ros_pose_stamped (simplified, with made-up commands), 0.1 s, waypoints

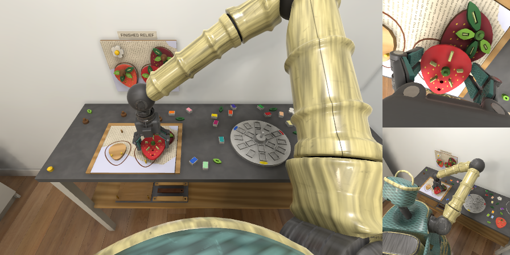R 601 -56 49, 0 -1 -100, -28 -96 1, 99. Base. Head -22 46. Camera 125 -31 611, 64 -26 -72, -37 -93 0
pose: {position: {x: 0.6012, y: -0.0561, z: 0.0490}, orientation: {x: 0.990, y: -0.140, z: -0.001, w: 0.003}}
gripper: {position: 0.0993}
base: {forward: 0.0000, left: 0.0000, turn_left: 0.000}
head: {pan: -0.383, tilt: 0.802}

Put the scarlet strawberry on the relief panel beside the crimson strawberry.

pose: {position: {x: 0.6044, y: -0.0328, z: 0.0478}, orientation: {x: 0.990, y: -0.139, z: -0.001, w: 0.003}}
gripper: {position: 0.0896}
head: {pan: -0.366, tilt: 0.802}
